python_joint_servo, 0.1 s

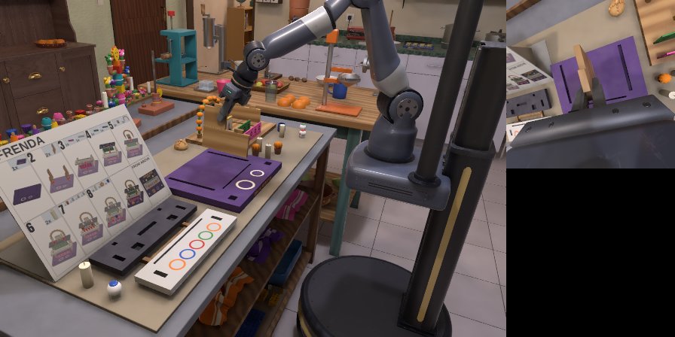R joints -30 33 85 -13 36 38, 559 250 213, 45 10 -89, 3 -99 -10, 10. Torso joints 502. Base. Camera -22 1249 595, 38 -82 -44, -90 -44 4
arm.servo_j([-0.517, 0.584, 1.481, -0.233, 0.625, 0.668])
arm.gripper.move(0.010)
torso.move(0.502)
base.move(0.000, 0.000, 0.000)

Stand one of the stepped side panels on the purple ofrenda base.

arm.servo_j([-0.593, 0.677, 1.360, -0.266, 0.659, 0.766])
arm.gripper.move(0.000)
